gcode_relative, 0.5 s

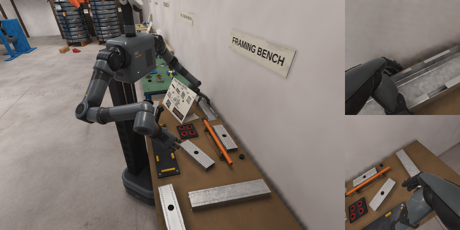R 472 -322 409, -38 68 -63, 85 -1 -53, 96, tips 17 -13 122, 29 106 123, 6 107 125, -18 107 121. L 331 605 36, 17 -31 -94, -75 -65 8, 96, tips 17 18 119, 30 -111 121, 6 -112 122, -19 -112 118. Base. Camera 809 -873 984, -41 71 -57, 88 47 -3

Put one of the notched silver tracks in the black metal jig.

T2 G91 G1 X-0.6 Y0.3 Z-1.0 A-0.2 B-0.1 C0.0 S96.0
T2 M100 (thumb) 0.2 -4.5 2.0
T2 M100 (index) -1.1 7.2 3.1
T2 M100 (middle) 0.0 5.7 1.8
T2 M100 (ring) -0.5 4.2 3.1
